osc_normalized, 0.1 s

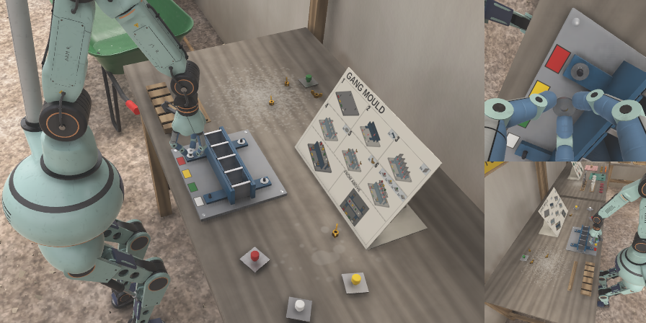R 262 -116 73, -1 1 -100, 99 -12 -1, 19, tips 0 -19 146, 14 9 146, -15 8 146. Base. Camera -124 -1120 1076, 35 62 -70, 87 -49 0

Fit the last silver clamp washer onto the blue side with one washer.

[-0.013, -0.166, 0.011, 0.000, 0.000, 0.000, 0.94, 0.000, 0.000, 0.000, 0.000, 0.000, 0.000, 0.000, 0.000, 0.000, 0.000, 0.000, 0.000]
